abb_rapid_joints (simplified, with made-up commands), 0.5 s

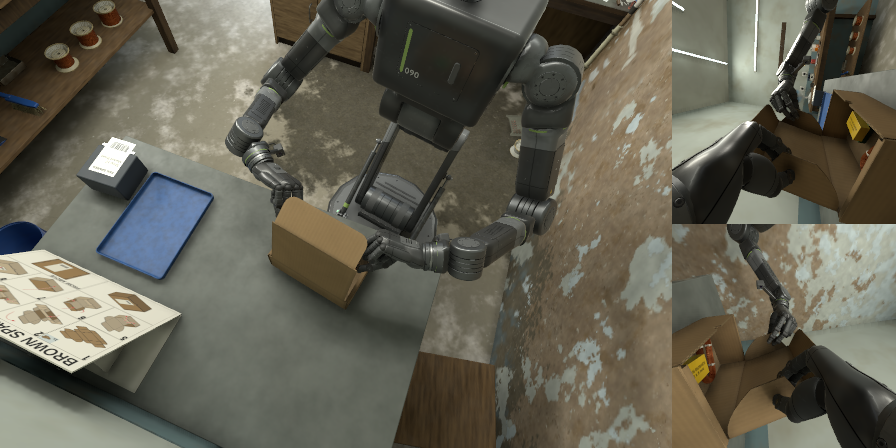R joints 18 33 -15 106 98 -51 -99, 486 -111 174, 69 49 -53, -23 85 48, 3, tips 15 34 124, 24 53 125, 6 51 124, -10 43 56, -22 42 51. L joints 18 28 -17 109 87 -49 -92, 484 74 172, 70 -46 -54, 20 86 -48, 3, tips 15 -35 124, 24 -54 126, 6 -52 124, -10 -43 56, -22 -42 51. Torso joints 323. Base. Camera 724 132 900, -37 -19 -91, -53 85 4
T_ROB_R: MoveAbsJ [18.1,32.7,-14.7,106.1,97.8,-51.4,-99.1], v10, fine, tool0;
T_ROB_R: g_MoveTo 3.2;
T_ROB_R: Set_thumb [14.9,34.2,124.3];
T_ROB_R: Set_index [23.8,53.4,125.1];
T_ROB_R: Set_middle [5.8,51.4,124.1];
T_ROB_R: Set_ring [-10.3,43.1,55.9];
T_ROB_R: Set_little [-22.0,41.6,51.1];
T_ROB_L: MoveAbsJ [17.9,27.6,-16.8,109.0,87.3,-49.4,-92.3], v10, fine, tool0;
T_ROB_L: g_MoveTo 2.6;
T_ROB_L: Set_thumb [14.7,-35.3,124.4];
T_ROB_L: Set_index [24.5,-53.5,125.6];
T_ROB_L: Set_middle [6.1,-52.3,124.3];
T_ROB_L: Set_ring [-10.3,-42.9,56.0];
T_ROB_L: Set_little [-21.9,-41.8,51.2];
Set_torso [322.9];
Set_base [0.0,0.0,0.0];

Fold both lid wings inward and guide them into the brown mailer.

T_ROB_R: MoveAbsJ [8.1,28.4,-9.1,104.8,106.9,-55.8,-128.1], v100, fine, tool0;
T_ROB_R: g_MoveTo 0.0;
T_ROB_R: Set_thumb [16.6,50.5,119.2];
T_ROB_R: Set_index [22.1,45.8,122.3];
T_ROB_R: Set_middle [5.7,49.2,122.9];
T_ROB_R: Set_ring [-10.5,43.4,55.8];
T_ROB_R: Set_little [-21.5,41.6,51.0];
T_ROB_L: MoveAbsJ [8.3,25.1,-13.0,107.4,99.8,-51.2,-124.1], v100, fine, tool0;
T_ROB_L: g_MoveTo 0.0;
T_ROB_L: Set_thumb [16.6,-53.3,118.3];
T_ROB_L: Set_index [21.7,-45.7,122.4];
T_ROB_L: Set_middle [5.9,-48.1,121.9];
T_ROB_L: Set_ring [-10.6,-42.5,55.5];
T_ROB_L: Set_little [-21.4,-41.3,51.6];
Set_base [0.1,0.0,0.0];
